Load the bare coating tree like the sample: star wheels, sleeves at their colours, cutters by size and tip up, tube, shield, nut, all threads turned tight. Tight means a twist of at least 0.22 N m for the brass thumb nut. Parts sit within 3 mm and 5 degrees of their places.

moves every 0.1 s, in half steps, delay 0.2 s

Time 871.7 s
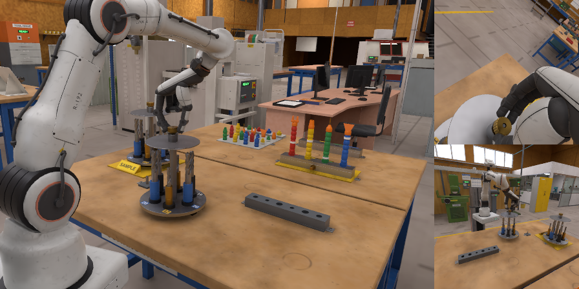C516 R468565521499600498410500544027t521540676i533588678m509588678r486557593l470555584e442490430

R498496496504584495500r500500496l501501496
R498496496504580495500r500500496
R498496496502574497500r499501496l500501497
R498496496502568497500t504524493r499501496l500501497
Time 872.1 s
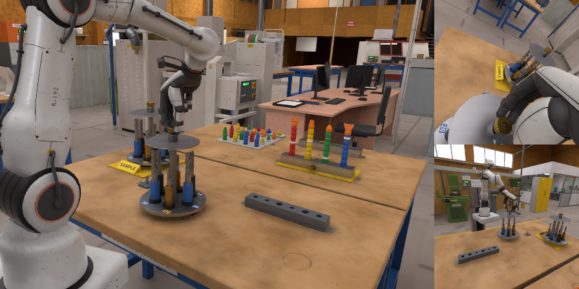C516 R469565520499600498455502589024t520542676i534587678m508587677r487557587l470556578e430483414

R498496499502560497500
R498496499501554496500m500489496r500501497l500501497
R497496498501550496500
R497498498501548496500r500502498l500501498
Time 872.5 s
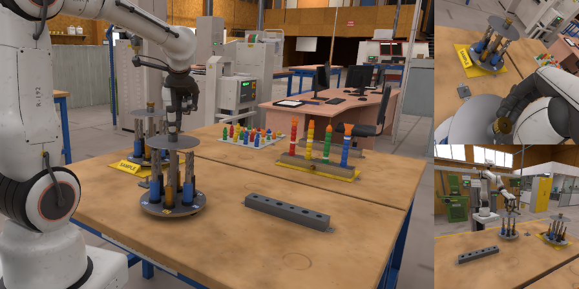C516 R469565520498600499503501600024t520542676i534587678m508587677r486557583l470558575e421481402

R497498498500548497500
R497498498500548497500r499502499l500501499
R498498499500546497500
R497498498498548499500r499502499
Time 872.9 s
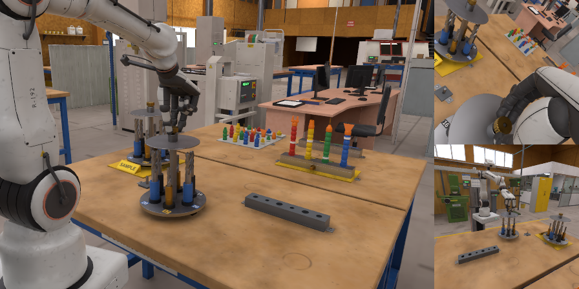C516 R468565520499600499539501592024t520542676i534587678m508588678r486559581l469559573e418481396

R497498498498550499500
R498498499497556498500
R497498500498562496500
R497498500498574496500
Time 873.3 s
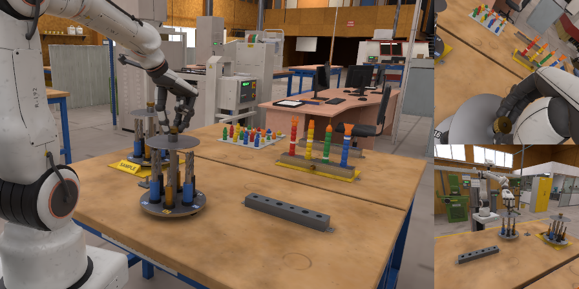C516 R468565520498600500570501571024t520543676i534588678m508588678r485561580l469560572e418481396

R498498499498590499500
R498498499498596499500
R499498502497600498500
R499498502496602499500
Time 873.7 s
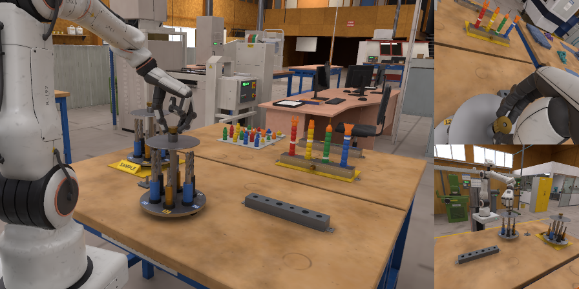C516 R468565520499600501598501518024t521543676i534588678m508588678r485561580l469560572e420482405

R500498500497598500500
R500498500497598500500
R500498500497592500500
R500498500497586500500
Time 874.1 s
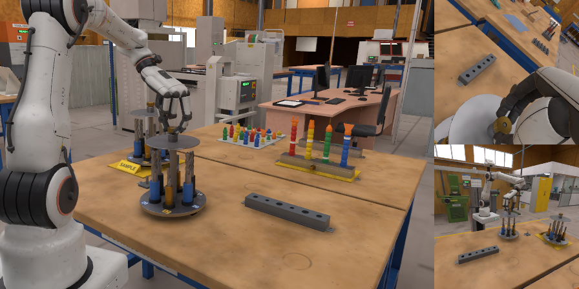C516 R468566520500600501584500446024t521543676i534588678m508588678r485561580l469560572e423487428

R500498500499576502500
R500498500499544502500
hold
hold
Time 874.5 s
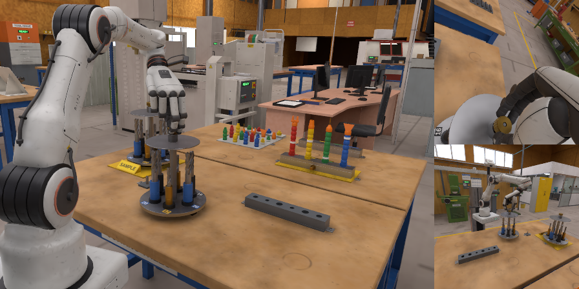C516 R468566520500600500540500408024t521543676i534588678m508588678r485561580l469560572e428496446

Rt504521494
R498496499500496503500t502510497i499493498m500495498
R498496499502492501500t499500500i500501500m500501500
R500498497500490500500t499499500
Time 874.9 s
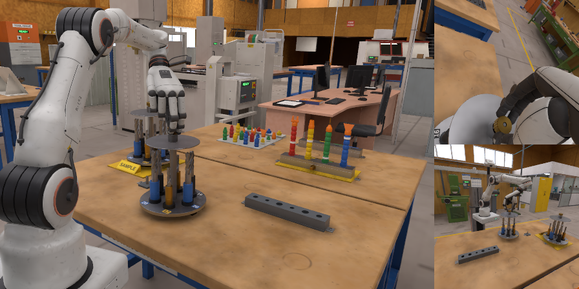C516 R468566520500600499538499408024t521543676i534588678m508588678r485561580l469560572e429497448

R500498497500486500500t499498500i500501500m500501500
R501498498500460500500t500498500i500501500m500502500
R500496497502430501500t500497500i500503500m500503500
R498496496502414501500t500495500i500507500m500507500r500500504l500499502
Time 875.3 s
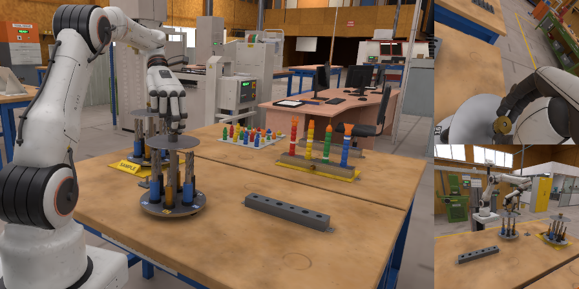C516 R468566520500600499548500412029t521540676i534590678m508590678r485561580l469560572e428496447

R500496497502408501500t500497500r500500506l501497507
R500496497503404500500r501495507l500498505
R500496497503402500500m500500499r501497508l501498507
R498496496503404500500r500500505l501499506
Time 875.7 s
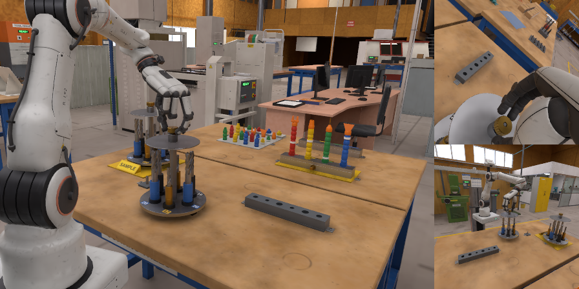C516 R468566521499600499592501460040t521536676i534597678m508597678r485561585l469557577e423488431

R500496497503404500500i499499500r500501504l501499505
R501496496504404501500r500500503
R501496496504412501500r500499502l501500502
R501496496504424501500
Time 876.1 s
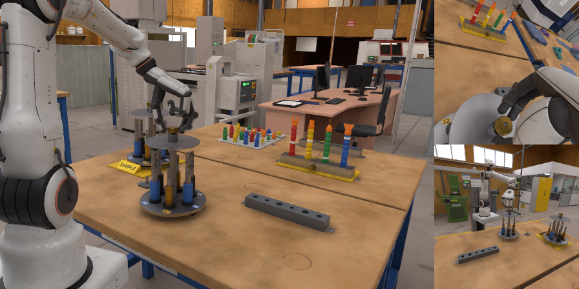C516 R468566521499600498595502532039t521536676i534597678m508596677r486558592l469556583e421482408

R501496498504438501500r500499501
R501498498503446500500
R502498497503450500500
R502498497503452502500
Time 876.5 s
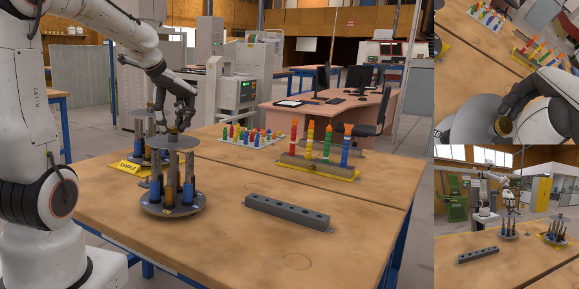C516 R468565520499600499564502577039t521536676i533596678m508596677r486557594l470556585e418481396

R502498497503452502500
R503498500502454501500
R503498500502454501500
R501498498500452503500
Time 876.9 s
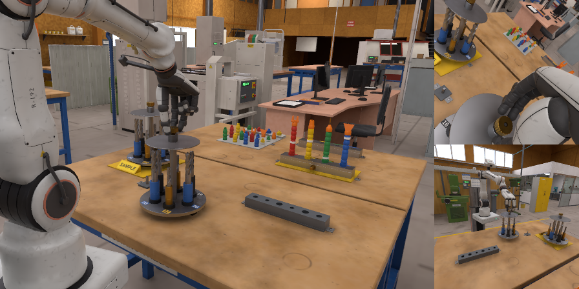C516 R468565520500600499536501593039t521536676i533596678m508596677r486557594l470556585e418481396

R501498498500448503500
R503498500503444502500
R501500498502438504500
R501500498500432503500
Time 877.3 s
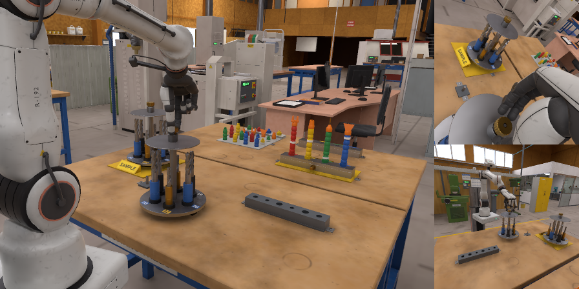C516 R468565520500600499500501600039t521536676i533596678m508596677r486557594l470556585e420481401

R501500498500426503500
R501498498500420503500
R501500498498416503500
R501500498498412503500
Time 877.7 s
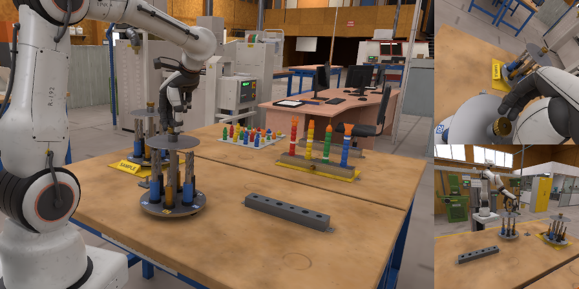C516 R468565520501600500445500583039t521536676i533596678m508596677r486557594l470556585e428483411

R500500500498410503500
R500500500498412503500
R500500500496422502500
R500500500496454502500
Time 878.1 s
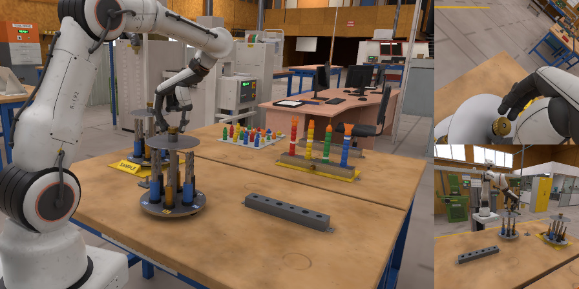C516 R468565520501600501405500532039t521536676i533596678m508596677r486557594l470556585e440489428

R498500499496486502500
hold
hold
R500500497499504502500t500502500i500496499m501498500
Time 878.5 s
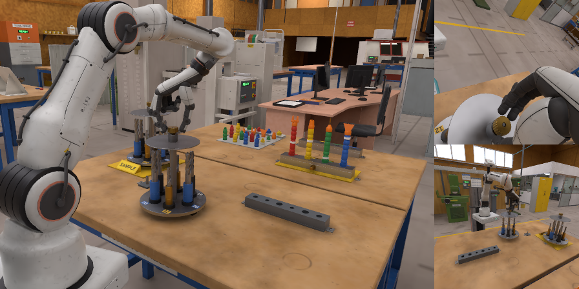C516 R468565520500600500400500503039t521536676i533596678m508596677r486557594l470556585e445495438

R500500497499506502500t500504500i500494499m501496500
R500498497500506500500
R500498497500506500500t500504500i500496500m500496500
R500498497500508500500t500499500i500497500m500496500
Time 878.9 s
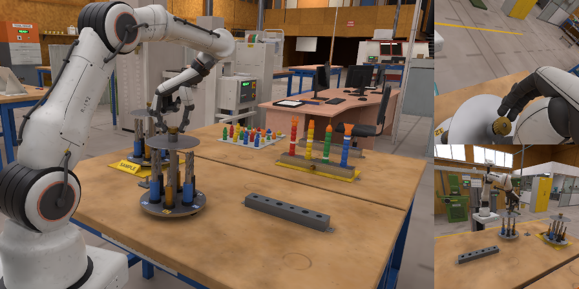C516 R468566520499600499400499506033t521539676i533592678m509594677r486557594l470556585e445495438

R498498499500514500500i500497500m500496500
R500498497501540498500i500501500m500496500
R500498497501568498500m500496500
R501496496501584498500t501502500i500499500m499500500
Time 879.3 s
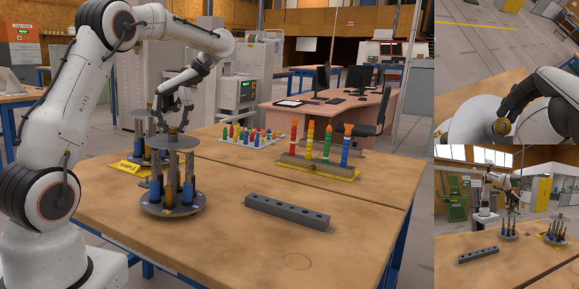C516 R468566521499600499401499517029t521538676i534589678m509589677r486557594l470556585e444494436

R500496497501588498500t501512498i499494499m499496498r500500497l500500498
R500498497502590497500t502520495i499490497m499492496r500500496l500500496
R500498497502584497500t503524493i498489497m500489495r500500496l501500496
R500496497502580497500r500500496l501501496
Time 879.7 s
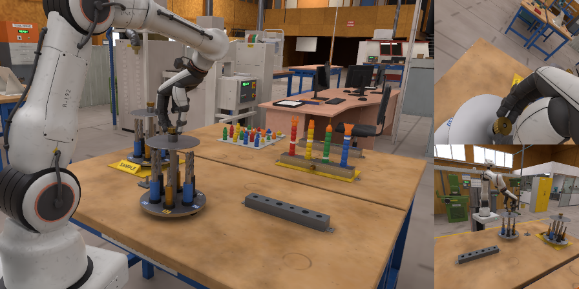C516 R468566521499600498425501566027t521540676i533588678m509588678r486557593l470556585e436486422

R500496497504572495500t503523493i498489497m500488496r500500496l501501496
R498496496504566495500r500500496
R497496498502560497500r500501496l500501497
R498496499502556497500r500501496l500501497
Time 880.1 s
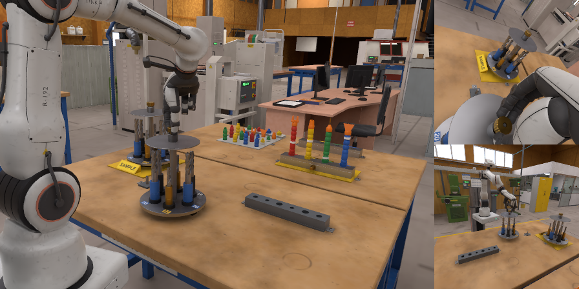C516 R469565520499600498481501598024t521542676i533587678m509588677r486557587l470557578e425482407

R498498499500552497500
R497498498500548497500r499501497l500501497
R497498498500546497500
R497498498500546497500
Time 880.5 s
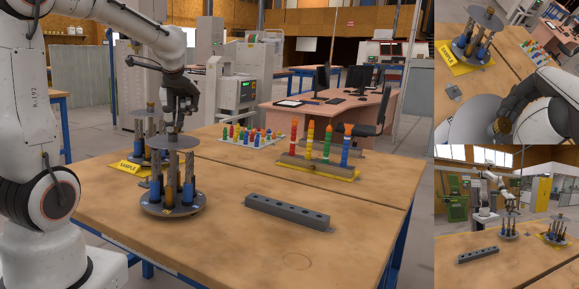C516 R469565521498600499522501597024t521542676i533587678m509587678r487558583l470558575e419481399

R497498498498546496500r500502498l500501499
R497498498497548498500
R498498499498550499500
R498498499498556499500r499502499
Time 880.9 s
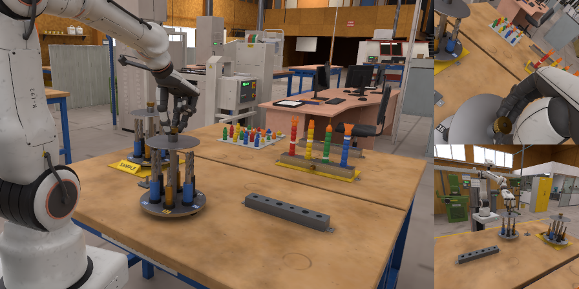C516 R468565520499600500555501584024t521542676i533587678m509588678r486559580l469559573e418481395

R498498499497562498500
R498498499497576498500
R498498499497588498500
R498498499497598498500
